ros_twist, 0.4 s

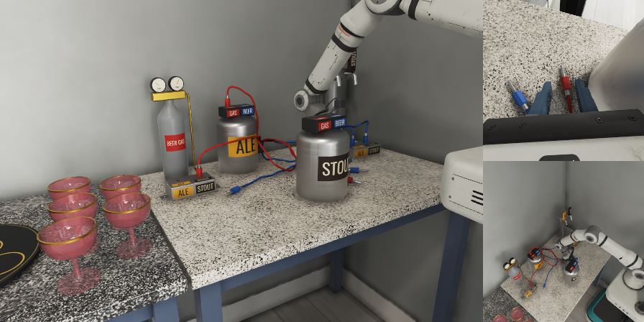R 528 118 60, -66 -15 -74, -37 91 15, 35. Camera -240 733 375, 89 -34 -31, -37 -93 -4

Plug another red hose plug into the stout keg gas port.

twist: {linear: {x: -0.006, y: 0.005, z: -0.013}, angular: {x: 0.00, y: 0.09, z: 0.02}}
gripper: {position: 0.035}
